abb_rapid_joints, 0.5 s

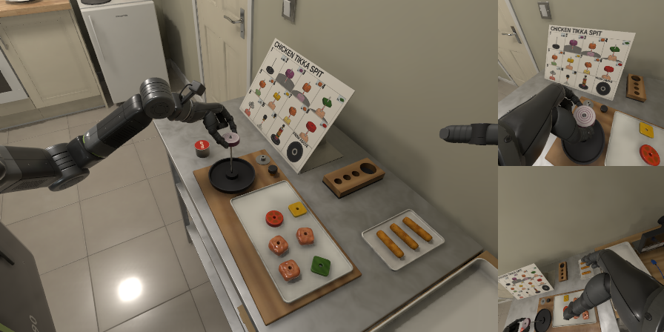R joints 91 56 -42 98 -98 90 -84, 505 -258 504, 28 77 -57, 81 -51 -29, 96, tips 15 -12 123, 21 106 124, 4 106 125, -13 107 122, -28 104 102. L joints 28 36 -14 110 33 -76 67, 546 250 172, 30 -51 -81, -87 -50 0, 30, tips 17 -15 124, 15 -75 126, 6 -45 62, -10 -43 56, -22 -42 51. Torso joints 390. Camera 189 -271 675, 45 55 -70, 78 -62 2
T_ROB_R: MoveAbsJ [90.5,56.3,-41.6,97.8,-98.1,89.6,-83.8], vmax, fine, tool0;
T_ROB_R: g_MoveTo 96.0;
T_ROB_R: Set_thumb [14.9,-11.9,123.1];
T_ROB_R: Set_index [21.1,105.6,124.2];
T_ROB_R: Set_middle [3.9,106.2,125.3];
T_ROB_R: Set_ring [-12.6,106.7,121.6];
T_ROB_R: Set_little [-28.1,104.3,102.2];
T_ROB_L: MoveAbsJ [28.2,36.1,-13.7,109.7,32.8,-76.0,66.7], vmax, fine, tool0;
T_ROB_L: g_MoveTo 30.3;
T_ROB_L: Set_thumb [17.1,-15.0,124.4];
T_ROB_L: Set_index [14.5,-75.3,125.5];
T_ROB_L: Set_middle [6.2,-45.1,62.2];
T_ROB_L: Set_ring [-10.2,-42.8,56.2];
T_ROB_L: Set_little [-21.7,-42.2,51.0];
Set_torso [389.8];

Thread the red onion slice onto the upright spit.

T_ROB_R: MoveAbsJ [90.7,56.2,-41.6,97.6,-98.1,89.7,-83.9], vmax, fine, tool0;
T_ROB_L: MoveAbsJ [18.7,34.2,-15.9,103.1,27.4,-61.1,65.2], vmax, fine, tool0;
T_ROB_L: g_MoveTo 14.8;
T_ROB_L: Set_thumb [16.9,-23.9,123.4];
T_ROB_L: Set_index [16.2,-66.9,124.4];
T_ROB_L: Set_middle [6.2,-45.2,62.1];
T_ROB_L: Set_ring [-10.6,-42.4,55.8];
T_ROB_L: Set_little [-21.2,-41.7,51.8];
Set_torso [388.9];
